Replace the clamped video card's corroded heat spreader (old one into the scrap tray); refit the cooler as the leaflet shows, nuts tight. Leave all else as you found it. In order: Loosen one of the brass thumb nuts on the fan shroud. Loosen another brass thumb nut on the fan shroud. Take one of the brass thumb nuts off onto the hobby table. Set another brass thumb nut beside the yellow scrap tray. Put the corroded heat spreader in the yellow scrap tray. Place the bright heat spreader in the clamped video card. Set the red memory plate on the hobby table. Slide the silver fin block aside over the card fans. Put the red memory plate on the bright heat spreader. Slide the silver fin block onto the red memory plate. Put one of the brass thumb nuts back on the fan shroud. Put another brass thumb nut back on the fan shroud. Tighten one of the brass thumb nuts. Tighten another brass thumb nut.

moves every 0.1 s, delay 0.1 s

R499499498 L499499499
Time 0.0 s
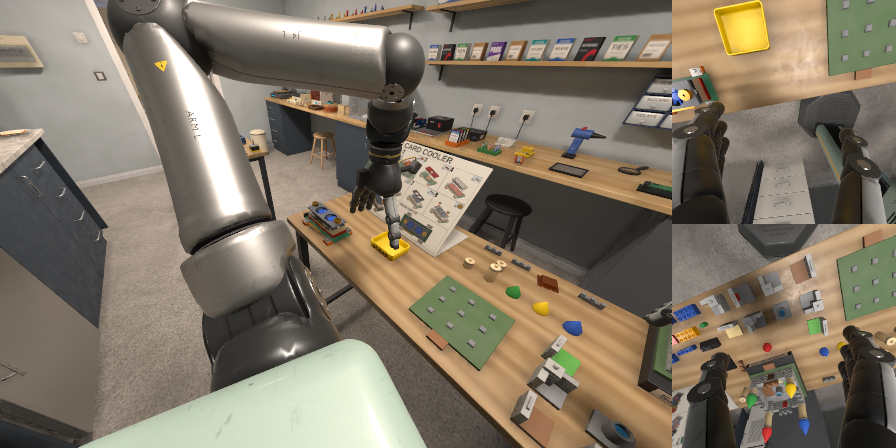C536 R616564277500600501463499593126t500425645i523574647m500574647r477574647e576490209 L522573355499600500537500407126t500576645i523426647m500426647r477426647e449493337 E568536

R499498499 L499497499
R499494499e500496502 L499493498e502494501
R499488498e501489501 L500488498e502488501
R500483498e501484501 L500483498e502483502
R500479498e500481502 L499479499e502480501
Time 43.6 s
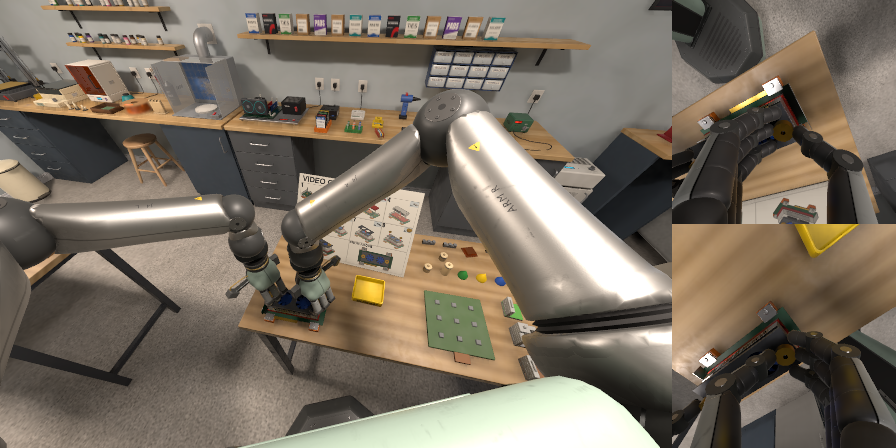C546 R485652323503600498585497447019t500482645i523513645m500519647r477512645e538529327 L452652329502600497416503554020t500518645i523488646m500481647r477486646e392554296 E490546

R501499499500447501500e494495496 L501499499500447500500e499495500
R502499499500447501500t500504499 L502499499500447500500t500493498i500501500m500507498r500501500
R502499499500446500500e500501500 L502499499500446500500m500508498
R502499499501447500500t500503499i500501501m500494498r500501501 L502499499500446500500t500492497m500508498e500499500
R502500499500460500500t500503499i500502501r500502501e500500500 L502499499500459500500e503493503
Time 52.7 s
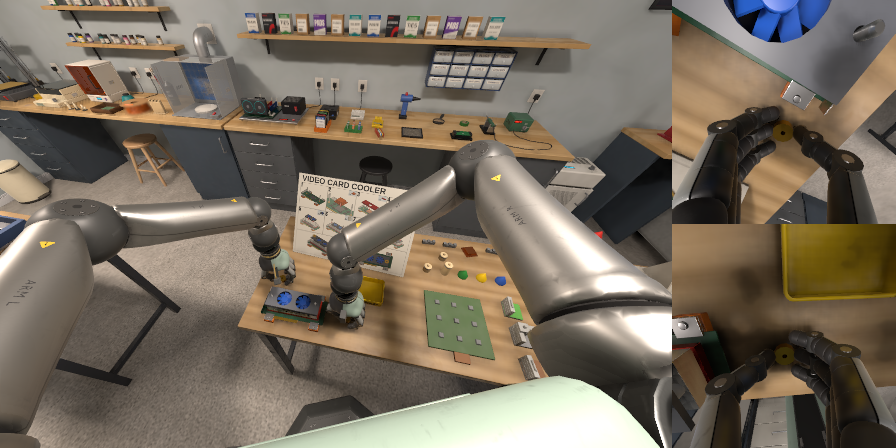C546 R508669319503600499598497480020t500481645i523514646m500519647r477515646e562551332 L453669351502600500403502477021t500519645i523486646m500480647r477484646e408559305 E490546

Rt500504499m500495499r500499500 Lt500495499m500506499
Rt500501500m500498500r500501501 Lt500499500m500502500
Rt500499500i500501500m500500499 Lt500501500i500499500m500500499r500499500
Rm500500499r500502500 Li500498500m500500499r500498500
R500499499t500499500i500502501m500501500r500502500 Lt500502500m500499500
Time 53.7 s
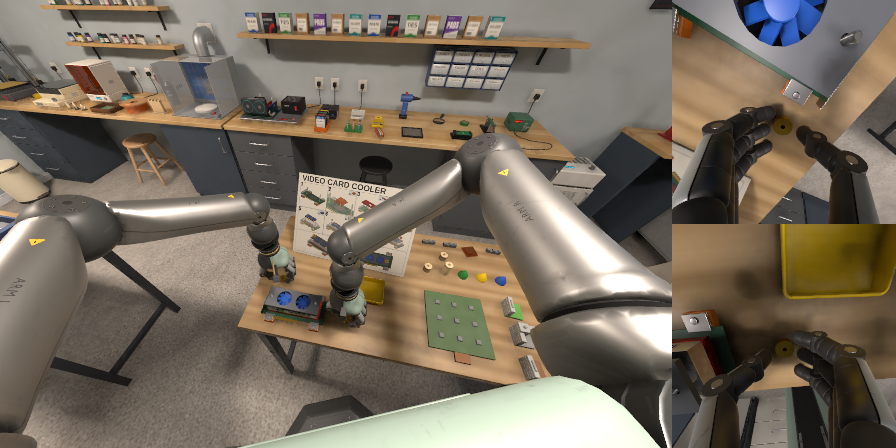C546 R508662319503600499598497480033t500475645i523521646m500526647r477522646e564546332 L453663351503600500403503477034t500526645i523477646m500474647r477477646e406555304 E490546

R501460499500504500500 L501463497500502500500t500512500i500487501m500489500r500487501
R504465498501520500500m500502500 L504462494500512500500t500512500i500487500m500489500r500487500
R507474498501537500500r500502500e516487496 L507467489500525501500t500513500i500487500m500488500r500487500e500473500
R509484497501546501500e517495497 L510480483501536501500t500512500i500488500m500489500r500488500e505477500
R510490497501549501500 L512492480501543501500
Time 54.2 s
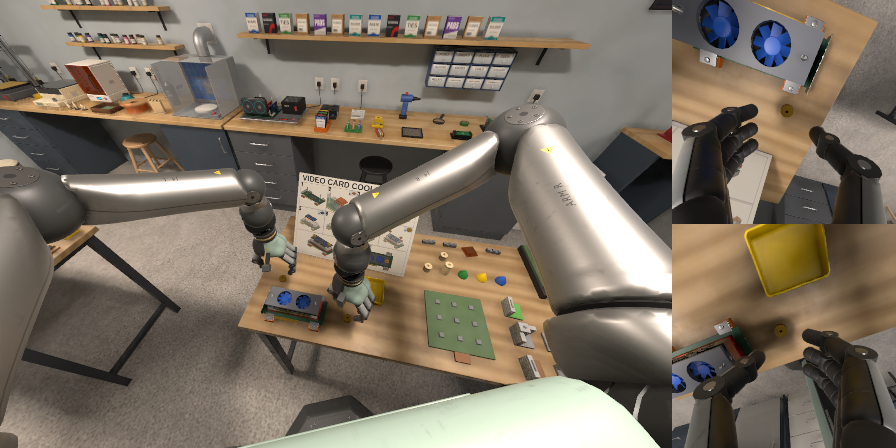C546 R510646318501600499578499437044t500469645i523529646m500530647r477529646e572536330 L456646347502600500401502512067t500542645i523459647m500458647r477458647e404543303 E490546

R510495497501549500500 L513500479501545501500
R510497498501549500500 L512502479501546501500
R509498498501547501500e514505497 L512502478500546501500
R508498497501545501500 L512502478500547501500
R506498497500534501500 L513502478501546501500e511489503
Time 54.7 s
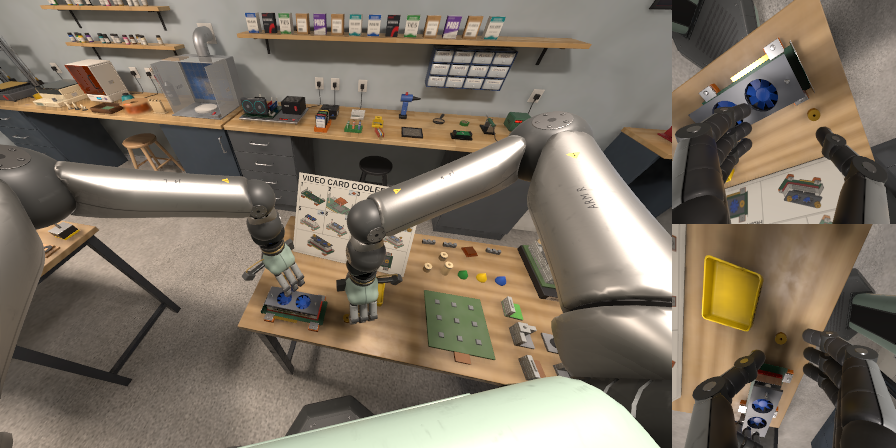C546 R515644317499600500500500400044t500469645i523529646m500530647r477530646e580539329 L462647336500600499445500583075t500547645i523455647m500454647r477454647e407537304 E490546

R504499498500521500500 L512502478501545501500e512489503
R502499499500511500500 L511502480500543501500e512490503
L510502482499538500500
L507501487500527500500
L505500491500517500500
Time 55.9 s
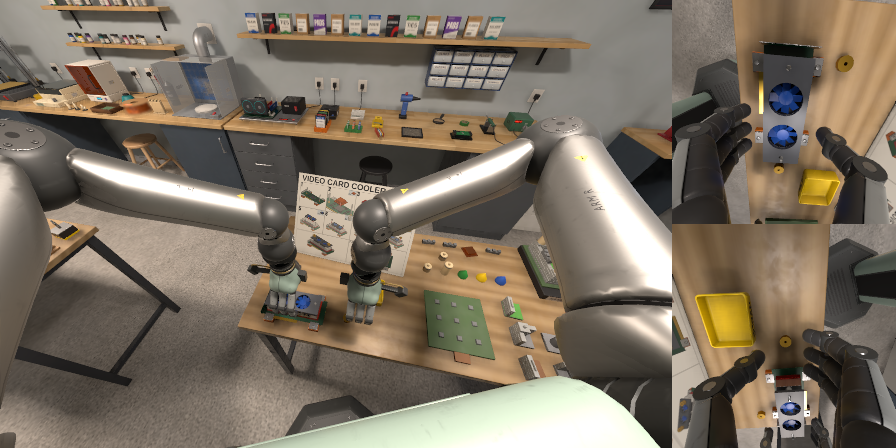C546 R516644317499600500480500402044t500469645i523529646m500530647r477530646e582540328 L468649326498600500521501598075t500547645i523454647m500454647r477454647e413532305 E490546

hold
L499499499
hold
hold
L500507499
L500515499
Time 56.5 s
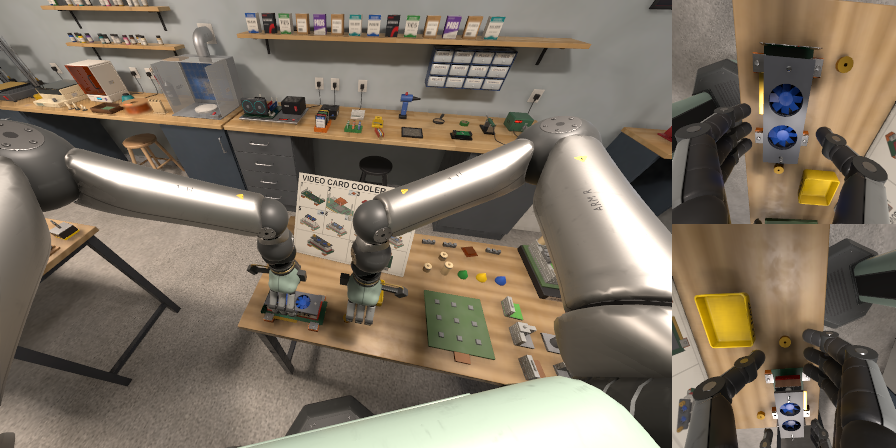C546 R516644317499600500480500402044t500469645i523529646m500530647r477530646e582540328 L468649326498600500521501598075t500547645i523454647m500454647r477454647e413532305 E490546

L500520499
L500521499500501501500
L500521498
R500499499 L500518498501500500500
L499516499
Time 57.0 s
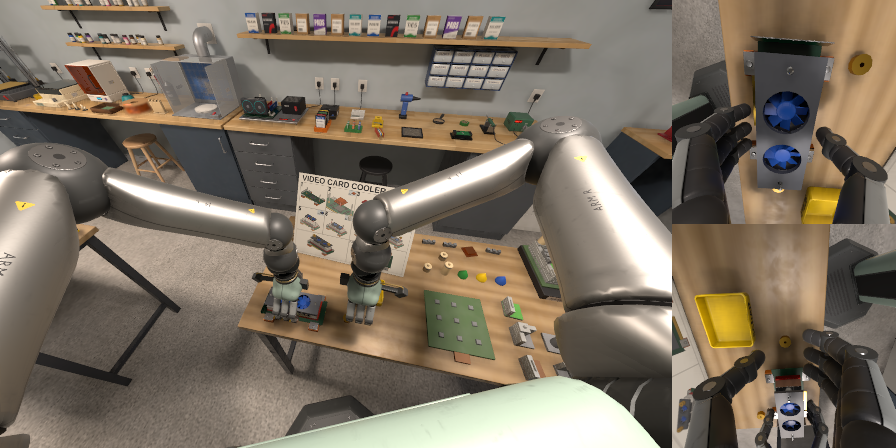C546 R516644317499600500480500402044t500469645i523529646m500530647r477530646e582540328 L468661325497600500521501598075t500547645i523454647m500454647r477454647e415541308 E490546

L499513499
L500509498e497514500
L500505499e497512500
Le499507500
hold
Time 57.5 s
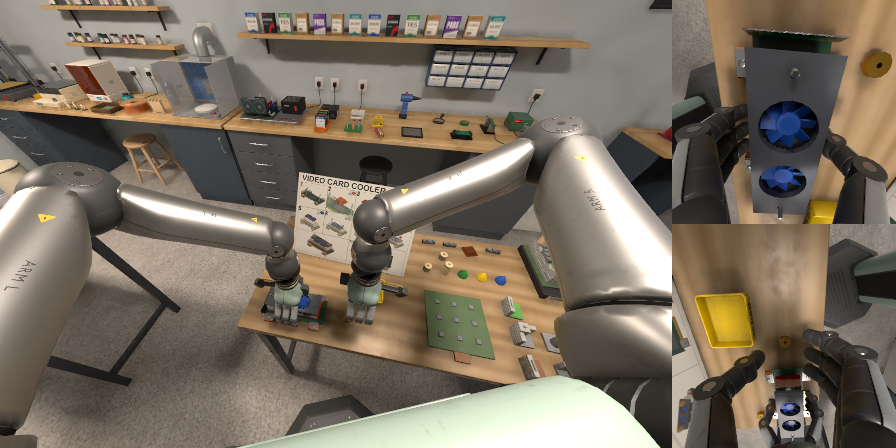C546 R516644317499600500480500402044t500469645i523529646m500530647r477530646e582540328 L468666326498600500521500598075t500547645i523454647m500454647r477454647e415547308 E490546

hold
hold
Lt500498500i500501500m500501500r500501500
Lt500495500i500504500m500504500r500505500
hold
Lt500496500i500504500m500505500r500505500
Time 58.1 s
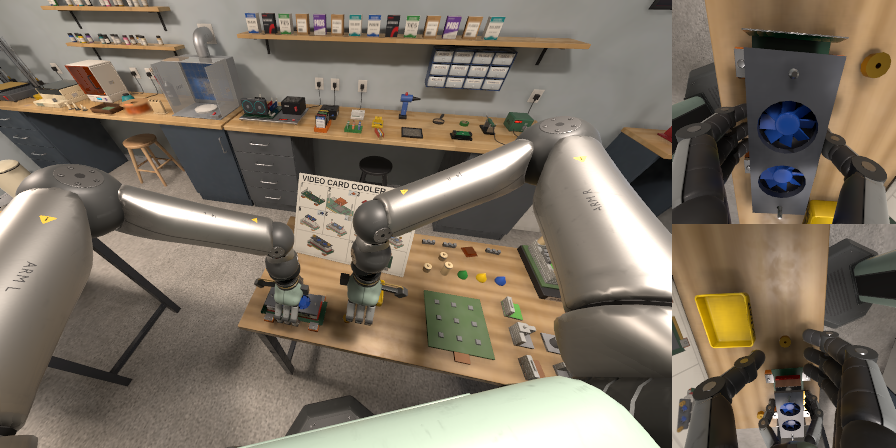C546 R516644317499600500480500402044t500469645i523529646m500530647r477530646e582540328 L468666326498600500521500598071t500545645i523456647m500456647r477456647e415547308 E490546

Lt500496500i500505500m500505500r500505500
Lt500495500i500505500m500505500r500505500
Li500505500m500505500r500505500
Lt500495500i500505500m500505500r500505500
Lt500495500i500505500m500505500r500505500
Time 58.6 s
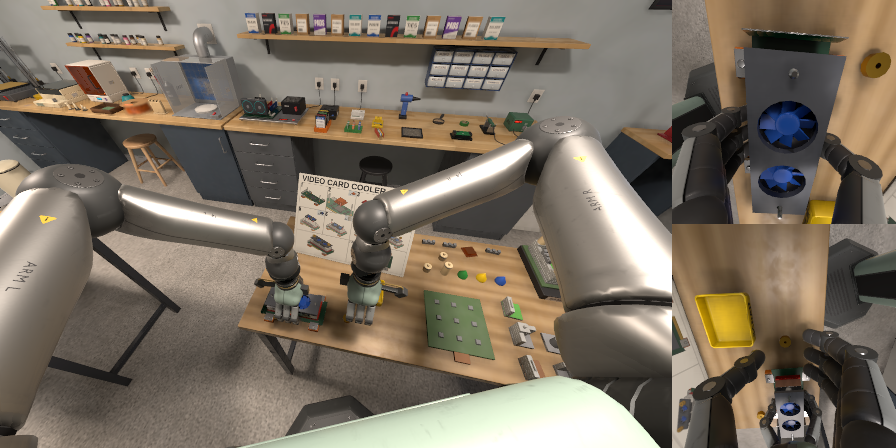C546 R516644317499600500480500402044t500469645i523529646m500530647r477530646e582540328 L468666325498600500521500598058t500539645i523463647m500464647r477464647e415547308 E490546

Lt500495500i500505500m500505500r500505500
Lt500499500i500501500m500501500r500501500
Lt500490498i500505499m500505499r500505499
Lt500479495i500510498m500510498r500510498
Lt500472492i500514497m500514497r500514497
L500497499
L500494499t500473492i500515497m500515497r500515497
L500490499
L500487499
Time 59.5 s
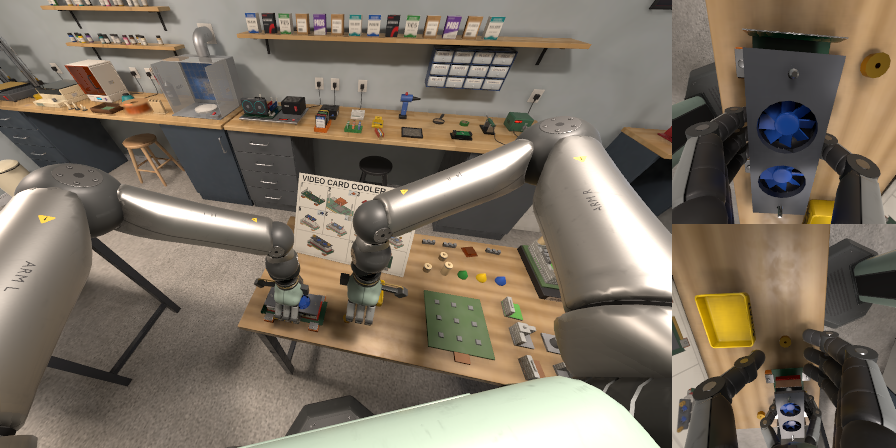C546 R516644317499600500480499402044t500469645i523529646m500530647r477530646e582540328 L468665325498600500521501598052t500536645i523466647m500466647r477466647e414547308 E490546

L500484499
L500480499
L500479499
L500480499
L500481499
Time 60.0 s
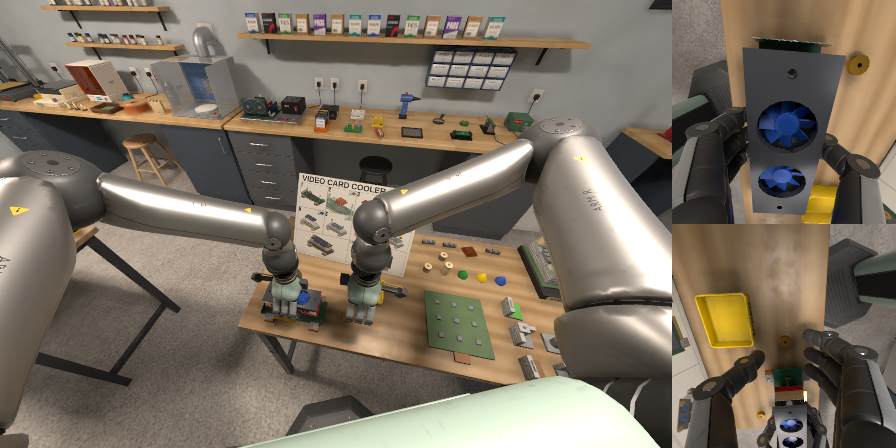C546 R516644317499600500480500402044t500469645i523529646m500530647r477530646e582540328 L468657325498600500521500598052t500536645i523466647m500466647r477466647e413541307 E490546

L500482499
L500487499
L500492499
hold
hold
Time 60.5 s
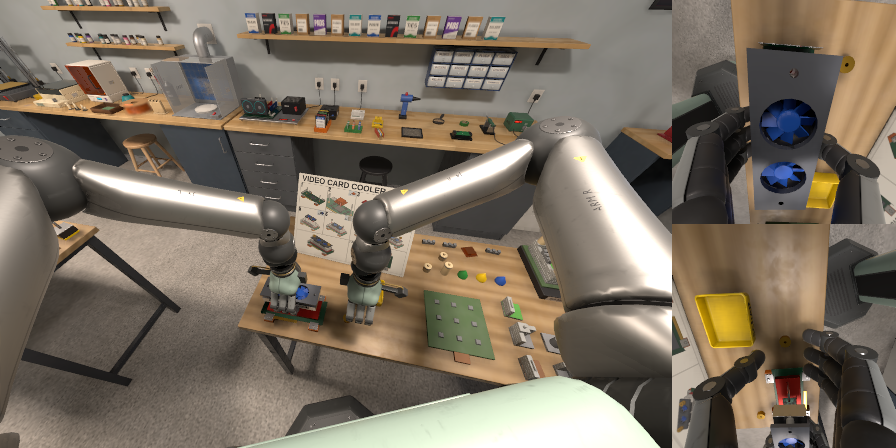C546 R516644317499600500480500402044t500469645i523529646m500530647r477530646e582540328 L468650326498600500521500598050t500535644i523467647m500467647r477467646e411536305 E490546

hold
L500500499
L500502499
L499504498
L499505498
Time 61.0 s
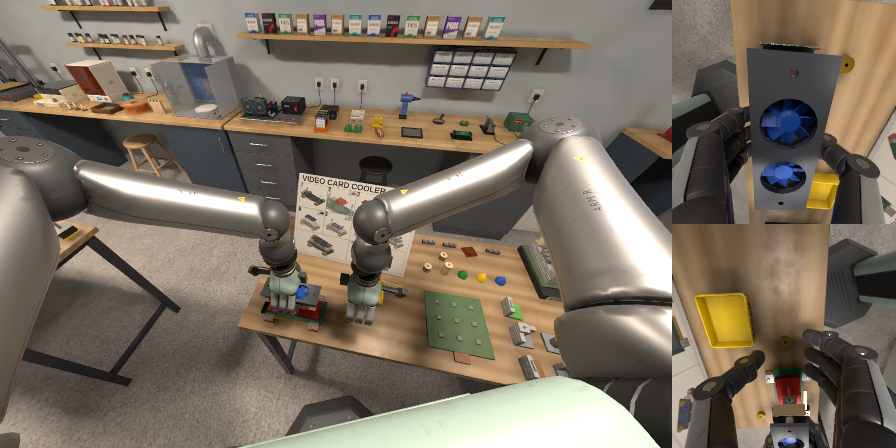C546 R516644317499600500480500402044t500469645i523529646m500530647r477530646e582540328 L468651326498600500521500598050t500535644i523467647m500467647r477467646e412537306 E490546

L500505499
L500505499
L500504499
L500502499
L500500499
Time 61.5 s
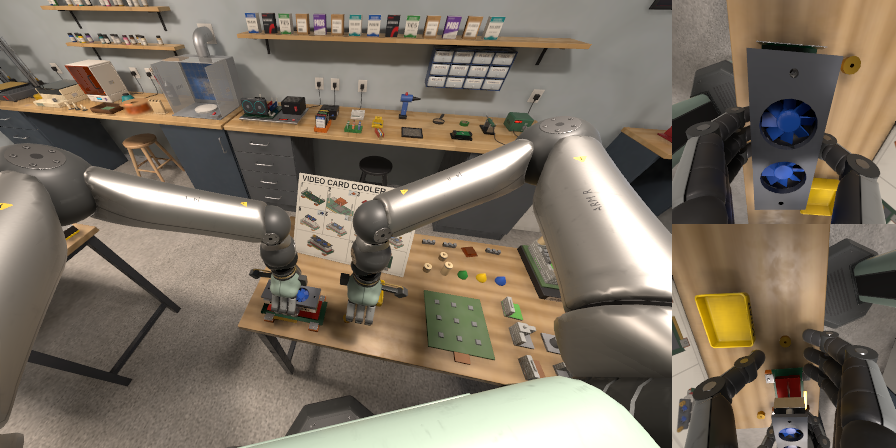C546 R516644317499600500480500402044t500469645i523529646m500530647r477530646e582540328 L468654325498600500521501598050t500535644i523467647m500467647r477467646e412540306 E490546

hold
hold
L500501499
L500503499
L500506499
L500509499
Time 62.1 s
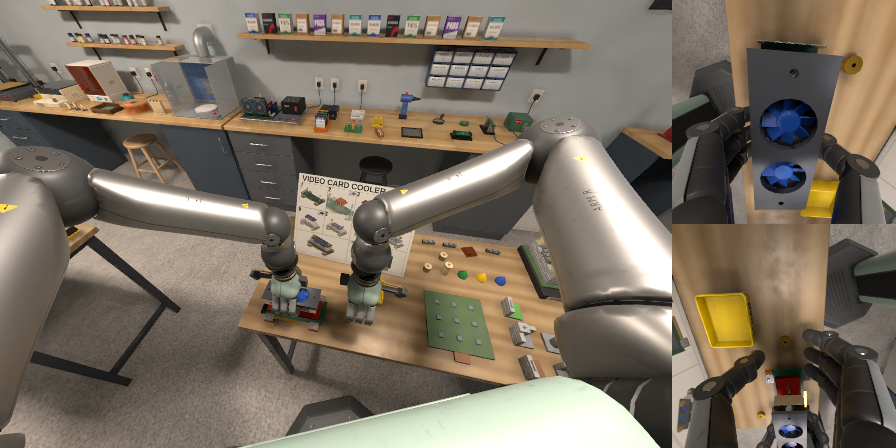C546 R516644317499600500480500402044t500469645i523529646m500530647r477530646e582540328 L468655326498600500521500598050t500535644i523467647m500467647r477467646e412541307 E490546

L500510498
L499509499
L499508499
L500509499
L500508499
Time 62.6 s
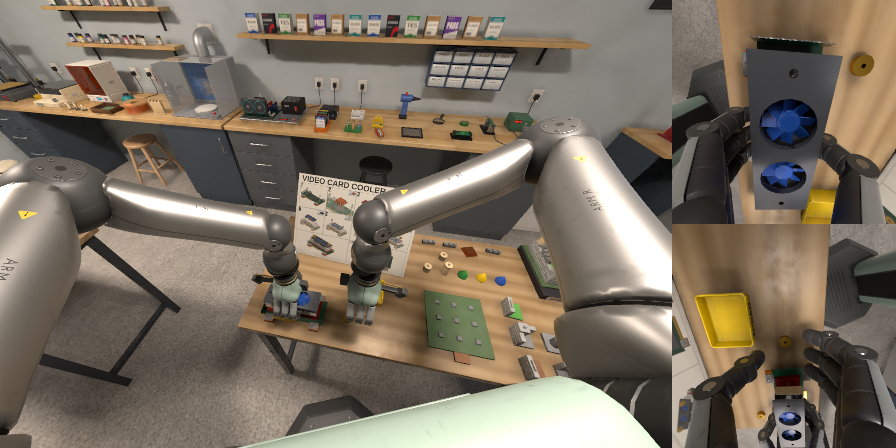C546 R516644317499600500480500402044t500469645i523529646m500530647r477530646e582540328 L468661325498600500521500598050t500535644i523467647m500467647r477467646e413545307 E490546

L500507499
L500505499
L500503499
hold
Li500515497m500515497r500515497
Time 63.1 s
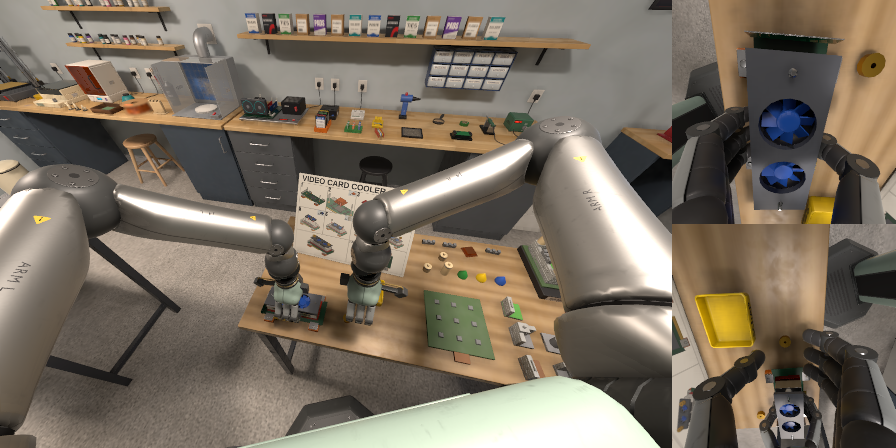C546 R516644317499600500480500402044t500469645i523529646m500530647r477530646e582540329 L468664326498600500521500598050t500534644i523467647m500467647r477467646e414547308 E490546

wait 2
L500503499t500487498i500508499m500508499r500508499
Lt500499500i500501500m500501500r500501500e503499501
Lt500501500i500499500m500499500r500499500
hold
Lt500501500i500499500m500499500r500499500
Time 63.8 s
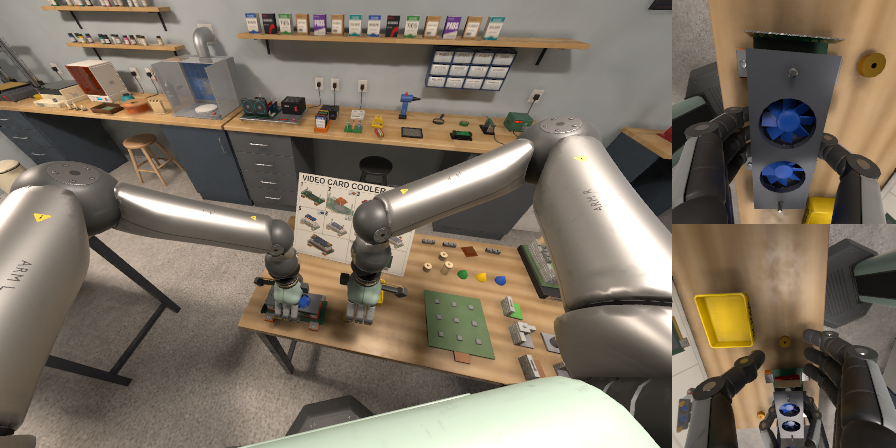C546 R516644317499600500480500402044t500469645i523529646m500530647r477530646e582540329 L468664326498600500521500598054t500537644i523465647m500465647r477465647e414546308 E490546

hold
Lt500504500i500496500m500496500r500495500
L499501498t500509500i500491500m500491500r500491500
L500502498t500513500i500489500m500489500r500489500
L500501499t500509500i500493500m500492500r500493500
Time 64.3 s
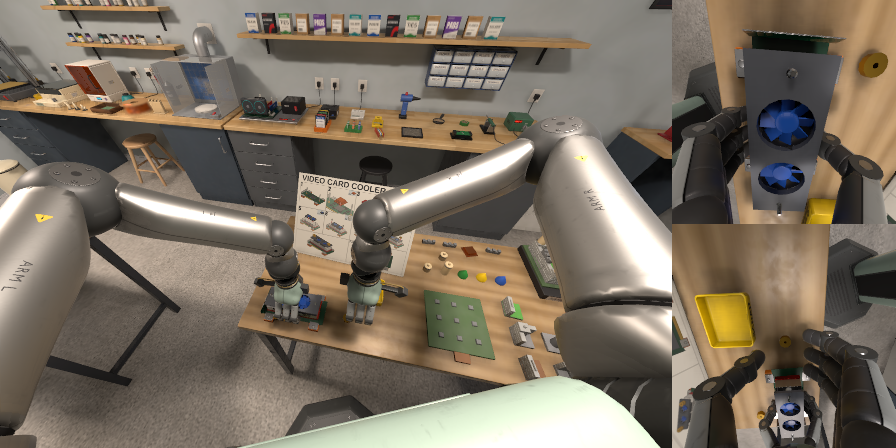C546 R516644317499600500480500402044t500469645i523529646m500530647r477530646e582540328 L468665326498600500521500598061t500540644i523461647m500461647r477461647e414546308 E490546

Lt500504500m500497500
L499500499
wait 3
Lt500496500i500503500m500503500r500503500
Lt500494500i500505500m500505500r500505500
hold
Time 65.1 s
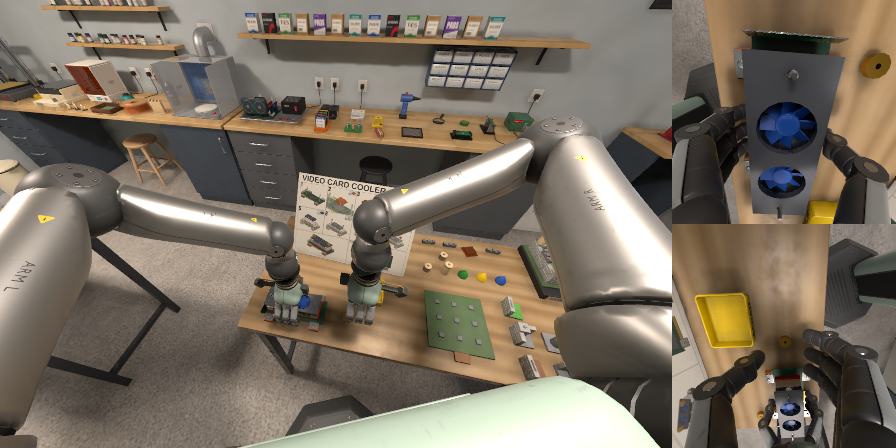C546 R516644317499600500480500402044t500469645i523529646m500530647r477530646e582540328 L468665326498600500521500598072t500546645i523456647m500456647r477456647e414547308 E490546

Lt500495500i500505500m500505500r500505500
Lt500495500i500505500m500505500r500505500
Lt500495500i500505500m500505500r500505500
Lt500495500i500505500m500505500r500505500
Lt500495500i500505500m500505500r500505500
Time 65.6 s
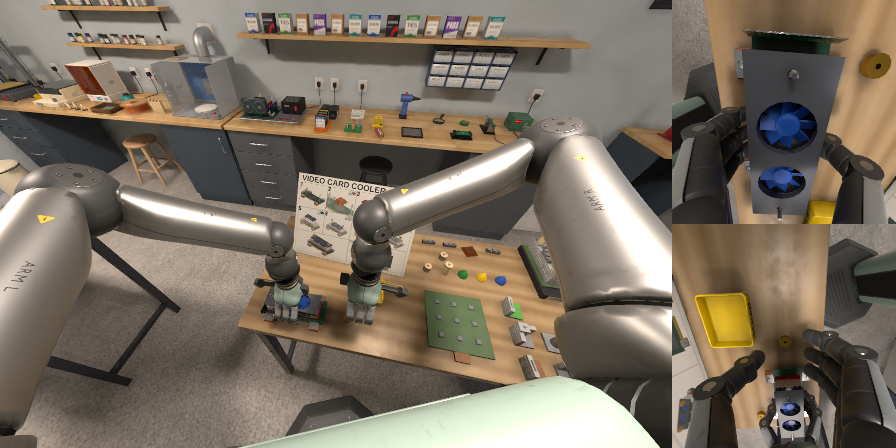C546 R516644317499600500480500402044t500469645i523529646m500530647r477530646e582540328 L468665326498600500521500598060t500540645i523462647m500462647r477462647e414547308 E490546

Lt500495500i500505500m500505500r500505500
Lt500501500i500501500m500505500r500505500
Lt500495500i500503500m500502500r500502500
Lt500484498i500508499m500507499r500507499
Lt500474494i500512498m500511498r500511498
L500499499t500473492i500513497m500513497r500513497
L500497498t500472492i500516497m500515497r500515497
L500494498t500473492m500516497r500516497
L500490499
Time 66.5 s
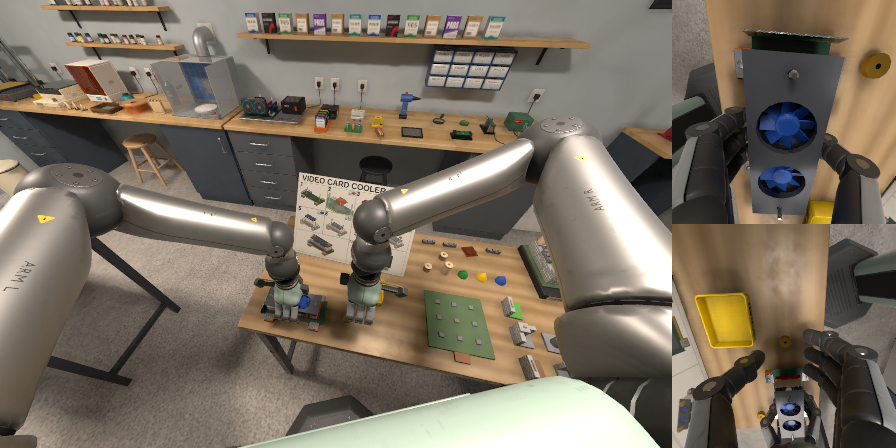C546 R516644317499600500480500402044t500469645i523529646m500530647r477530646e582540328 L468665325498600500521501598052t500536645i523466647m500466647r477466647e414547308 E490546

L500487499
L500484499
L500480499
L500478499
L500480499
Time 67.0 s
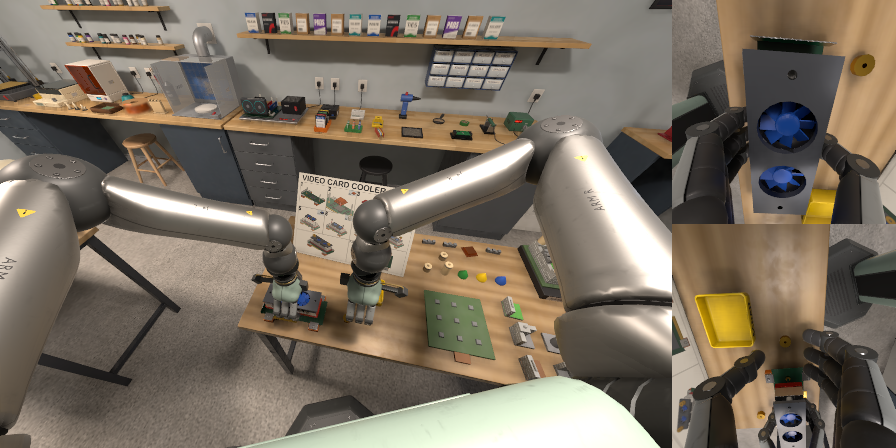C546 R516644317499600500480500402044t500469645i523529646m500530647r477530646e582540328 L468659325498600500522500598052t500536645i523466647m500466647r477466647e413542307 E490546

L500481499
L500482500
L500486499
L500490498
L500494499
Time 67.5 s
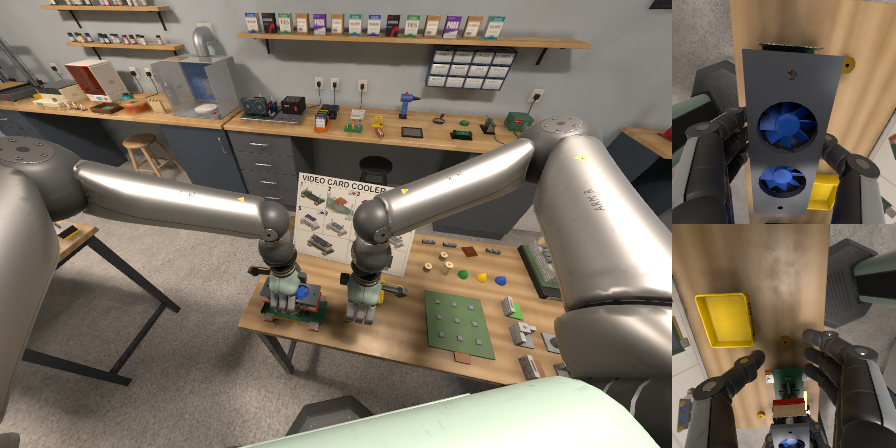C546 R516644317499600500480500402044t500469645i523529646m500530647r477530646e582540328 L468650325498600500521500598052t500536645i523466647m500466647r477466647e411536305 E490546

hold
hold
hold
R497499499 L499498501
R494499500 L498498504
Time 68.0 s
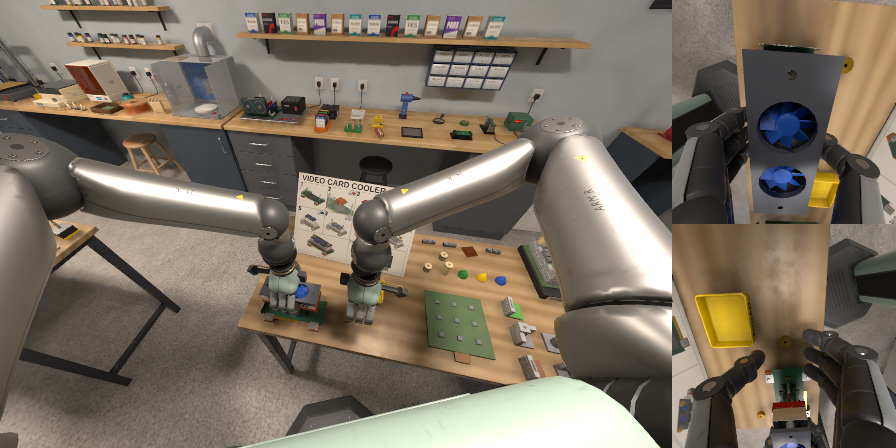C546 R516644317499600500480500402044t500469645i523529646m500530647r477530646e581540328 L468649326498600500521500598052t500536645i523466647m500466647r477466647e411536305 E490546

R488500501 L495498508
R483500503 L493498512
R477500504 L490498518
R471500504 L488498522
R466500505 L487498525
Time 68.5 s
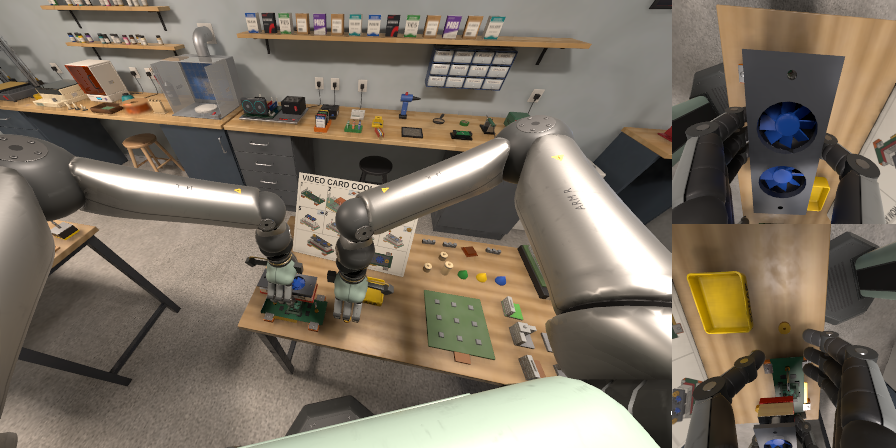C546 R505644319499600500480499402044t500469645i523529646m500530647r477530646e571541331 L463649334498600500521501598052t500536645i523466647m500466647r477466647e410536305 E490546

R463500506 L486498527e506499502
R462500507 L486498528
R463501507501500500500e461500500 L487497528
R463501506 L487498525
R462501506 L488498524
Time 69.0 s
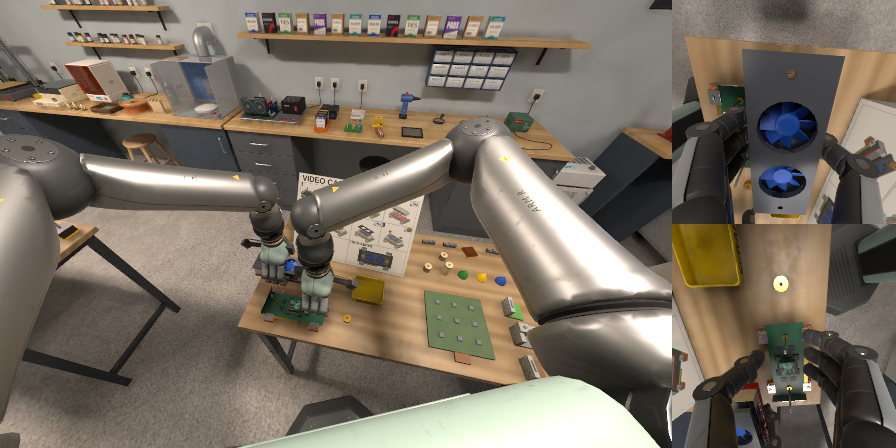C546 R485645323499600500480500402044t500469645i523529646m500530647r477530646e551542331 L456650350498600500521501598052t500536645i523466647m500466647r477466647e413537306 E490546

R467504506499500500500 L491498519
R471507505498500501500 L493497515
R477509504498500501500 L496497510
R484508503499500501500 L498498505
R490506502499500501500
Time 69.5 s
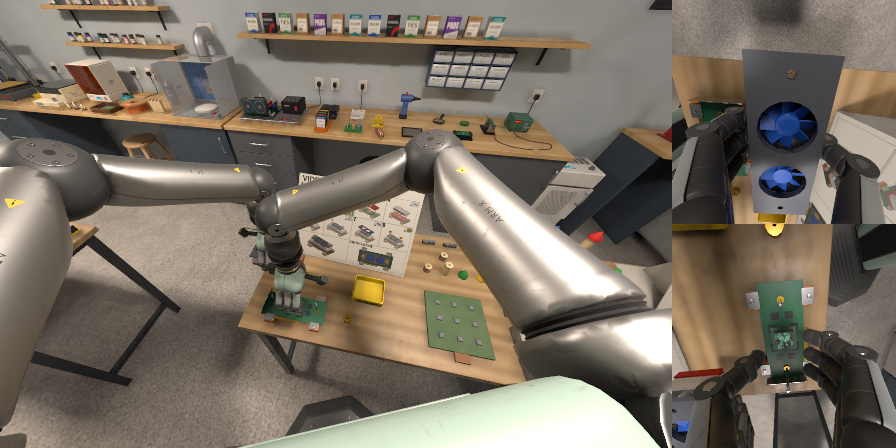C546 R470649326499600497480497402044t500469645i523529646m500530647r477530646e538547330 L453650357498600500521501598052t500536645i523466647m500466647r477466647e415538307 E490546

R494503500499500501500 L500497499
R498501500
hold
hold
hold
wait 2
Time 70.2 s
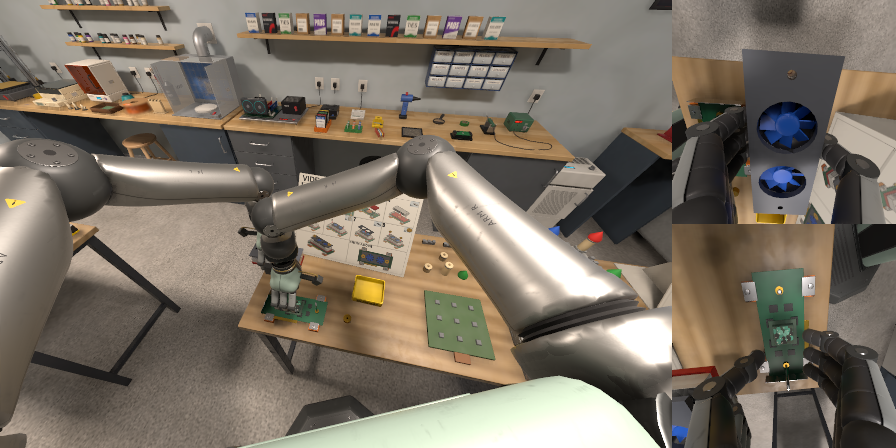C546 R468650327498600496480496402044t500469645i523529646m500530647r477530646e537548329 L452650358498600500521501598052t500536645i523466647m500466647r477466647e415538307 E490546

L502498499
hold
hold
L501497498
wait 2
R500506498
R500513498
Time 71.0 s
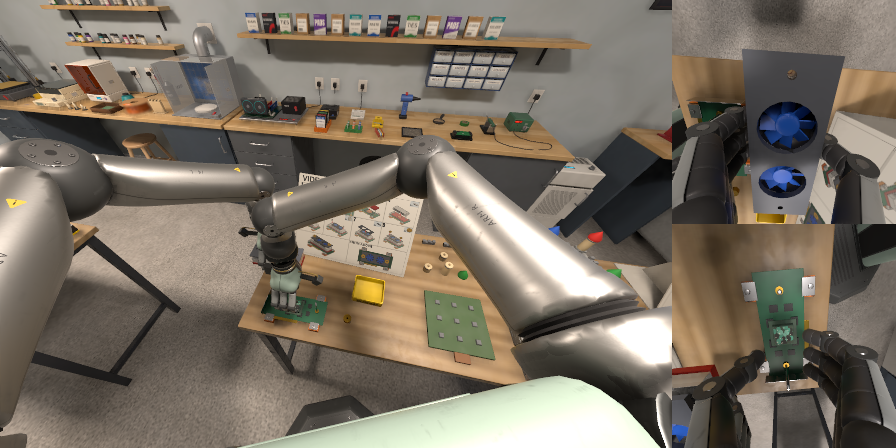C546 R468650327498600496480496402044t500469645i523529646m500530647r477530646e537548329 L453650357498600500521501598052t500536645i523466647m500466647r477466647e415538307 E490546

R501517498
R501518498
R500518498
R500516498
R501514498
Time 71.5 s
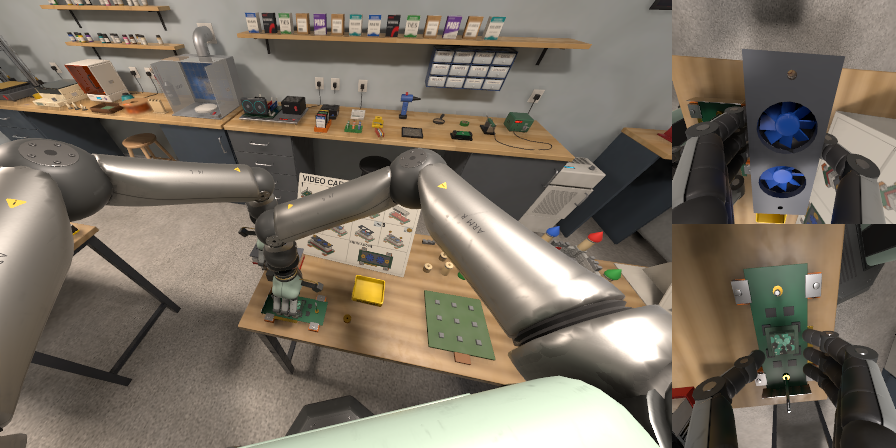C546 R468659326498600496480495402044t500469645i523529646m500530647r477530646e535554329 L453650357498600500521501598052t500536645i523466647m500466647r477466647e415538307 E490546

R501512499
R501507500
R501504499
hold
R501499498500499500500
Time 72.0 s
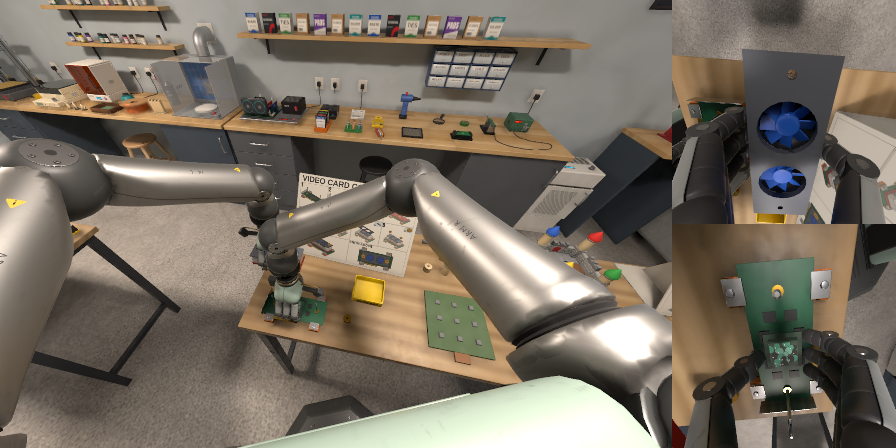C546 R468665326498600496480496402044t500469645i523529646m500530647r477530646e534557328 L453650357498600500521501598052t500536645i523466647m500466647r477466647e415538307 E490546

hold
R501499499
Rt500508500m500491500
Rm500489500
hold
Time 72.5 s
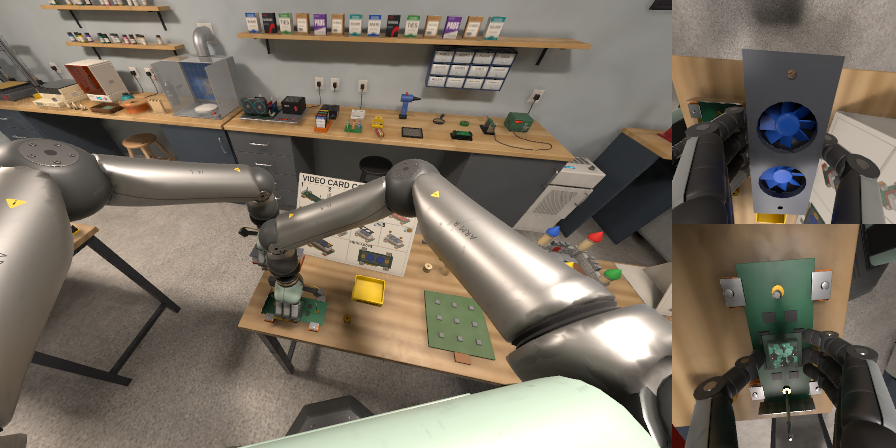C546 R468665326498600496480495402034t500473645i523529646m500525647r477530646e534557328 L453650357498600500521501598052t500536645i523466647m500466647r477466647e415538307 E490546

Rt500508499m500494499
Rt500510498m500491498
Rt500512498m500488497
Rt500513497m500485496
Rt500514496m500481494
Rm500479493
Rt500514495
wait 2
R500498498
R500496498
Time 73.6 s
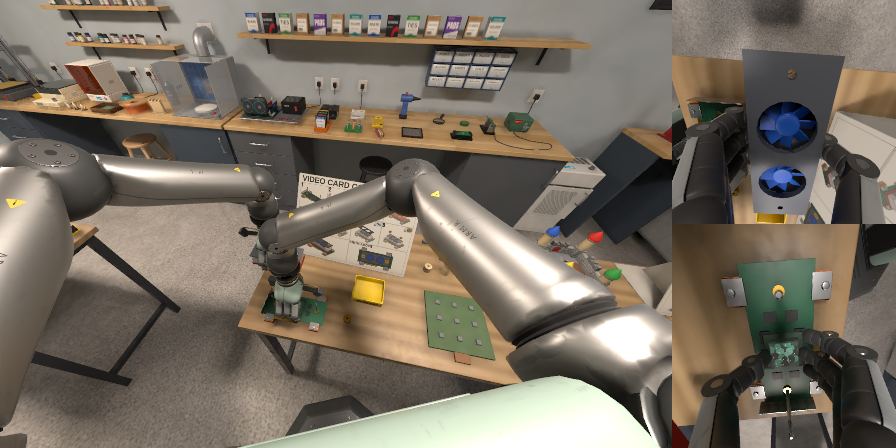C546 R468665326499600496480495402029t500477645i523529646m500524648r477530646e534557328 L453650357498600500521501598052t500536645i523466647m500466647r477466647e415538307 E490546

R500493498
R501491498
R501494499
hold
hold
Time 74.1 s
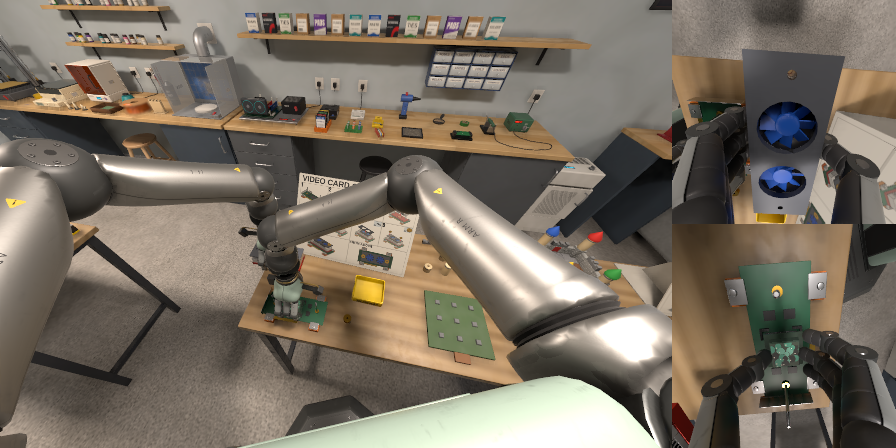C546 R468663326498600496480495402029t500477645i523529646m500524648r477530646e534556329 L453650357498600500521501598052t500536645i523466647m500466647r477466647e415538307 E490546

hold
R501493499
R501486498e500490501
R501475499e502482502
R503467499500498500500
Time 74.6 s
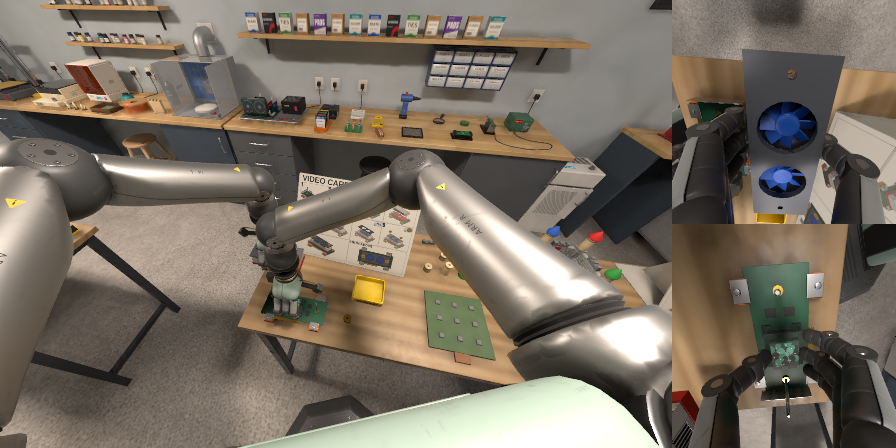C546 R468659326498600496480496402029t500477645i523529646m500524648r477530646e535553329 L453649357498600500521501598052t500536645i523466647m500466647r477466647e415538307 E490546

R515466503500490500500
R530471506501479500500
R543484510501469500500
R552495512500462500500
R554500512500460500500
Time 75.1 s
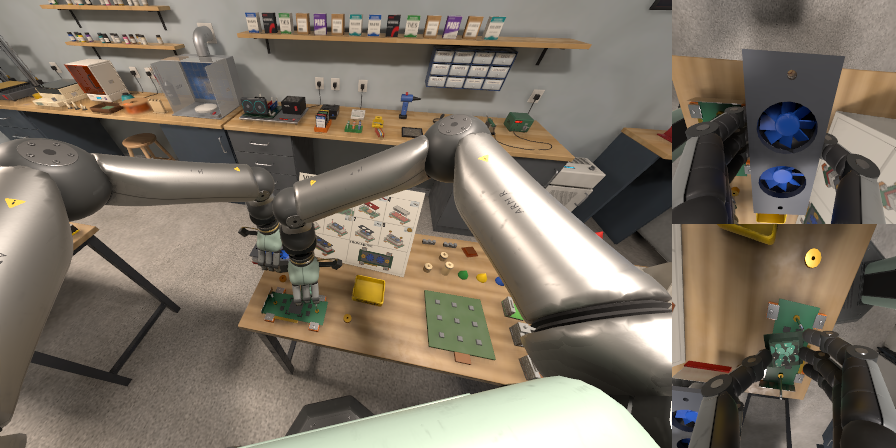C546 R482645330500600497517497401029t500478645i523529646m500524648r477530646e546540331 L453649357498600500521501598052t500536645i523466647m500466647r477466647e415538307 E490546

R555500512500459500500e539483498
R554500512500459499500e537483496
R553500512500460499500e536485494
R552502512500460499500
R548505511499463499500e537504495
